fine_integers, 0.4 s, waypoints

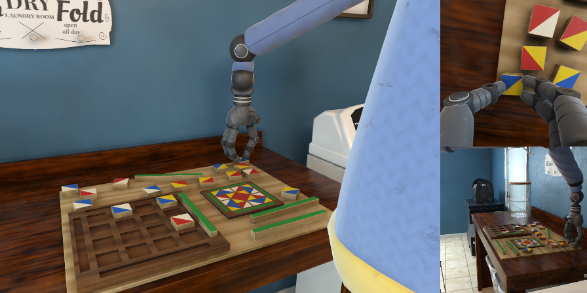R 850 -456 946, 1 0 -100, 15 99 1, 27, tips 0 -26 176, 15 24 178, -15 24 178. Base. Camera 76 325 1310, 72 -63 -29, -66 -75 1
84961,-45556,94603,2330,31277,79,2685,0,-2558,17636,1517,2378,17774,-1517,2376,17785,0,0,0

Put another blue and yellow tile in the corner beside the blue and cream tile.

84974,-45533,94496,2556,31338,131,1717,0,-2027,17643,1517,1978,17774,-1517,1801,17789,-14,88,-3
